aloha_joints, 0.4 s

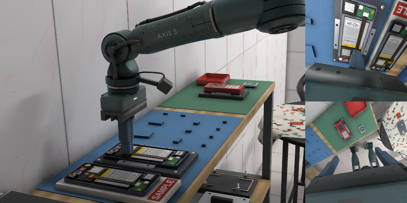R joints 125 7 -95 78 -56 97 -109, 414 28 282, 0 0 -100, 0 -100 0, 110. L joints -25 102 5 71 107 -74 -1, 364 643 35, 0 1 -100, -29 96 1, 0. Torso joints 353. Camera -260 1240 382, 65 -71 -28, -75 -66 -4
[-0.443, 1.780, 0.083, 1.238, 1.868, -1.294, -0.020, 0.00, 2.180, 0.119, -1.654, 1.355, -0.978, 1.691, -1.894, 1.00, 0.353]

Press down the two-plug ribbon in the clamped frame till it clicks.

[-0.447, 1.779, 0.083, 1.238, 1.870, -1.292, -0.020, 0.00, 2.180, 0.116, -1.654, 1.349, -0.977, 1.694, -1.896, 1.00, 0.352]
